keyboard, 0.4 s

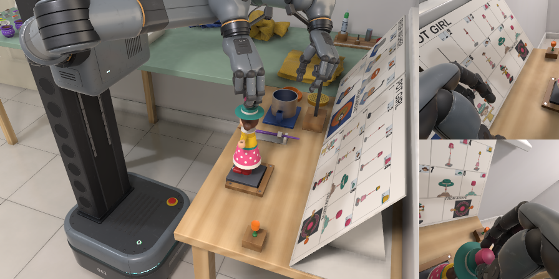R 78 436 735, 0 100 0, 23 0 -97, 18, tips 16 30 123, 25 65 125, 6 63 124, -14 43 57. L 251 490 898, -35 92 -17, -44 0 90, 30, tips 17 -14 124, 26 -78 125, 6 -44 75, -13 -41 66. Base. Camera 680, -2 60 80, 100 3 0

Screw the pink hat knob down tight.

R> e8 z5 thumb -1 -9 1 index 0 6 1 middle 0 7 2
